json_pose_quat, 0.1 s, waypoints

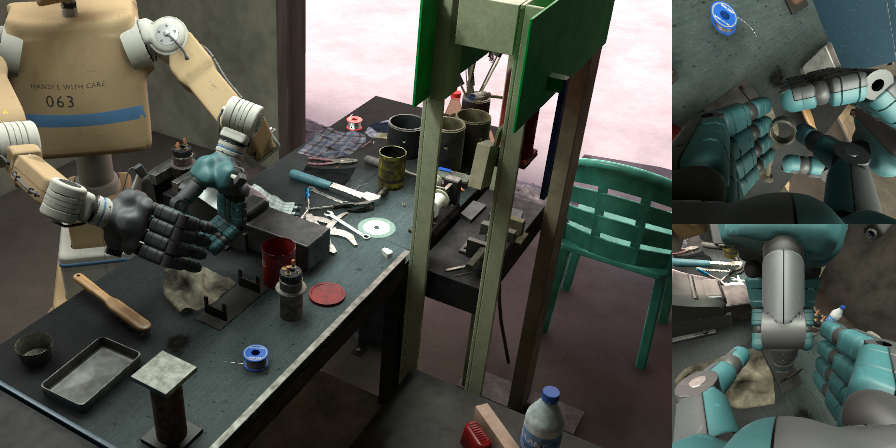R 655 225 181, -10 86 -50, 93 26 25, 100, tips 0 -65 180, 43 61 183, 14 61 183, -14 61 183, -43 61 183. L 646 248 182, 35 -44 -83, 11 -86 50, 31, tips 0 28 179, 43 -28 183, 14 -28 183, -14 -28 183, -43 -28 183. Camera 2074 192 1094, -82 21 -53, 23 97 2
{"right": {"position": [0.655, 0.225, 0.181], "rotation": [0.320, -0.474, -0.725, -0.384], "gripper": 0.100, "thumb": [0.000, -0.065, 0.180], "index": [0.043, 0.061, 0.183], "middle": [0.014, 0.061, 0.183], "ring": [-0.014, 0.061, 0.183], "little": [-0.043, 0.061, 0.183]}, "left": {"position": [0.646, 0.248, 0.182], "rotation": [0.248, 0.950, 0.102, 0.158], "gripper": 0.031, "thumb": [0.000, 0.028, 0.179], "index": [0.043, -0.028, 0.183], "middle": [0.014, -0.028, 0.183], "ring": [-0.014, -0.028, 0.183], "little": [-0.043, -0.028, 0.183]}}

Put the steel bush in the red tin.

{"right": {"position": [0.657, 0.199, 0.198], "rotation": [0.318, -0.473, -0.727, -0.383]}, "left": {"position": [0.640, 0.263, 0.187], "rotation": [0.250, 0.951, 0.099, 0.154], "gripper": 0.017, "thumb": [0.000, 0.011, 0.173], "index": [0.043, -0.020, 0.181], "middle": [0.014, -0.018, 0.181], "ring": [-0.014, -0.020, 0.181], "little": [-0.043, -0.020, 0.181]}}
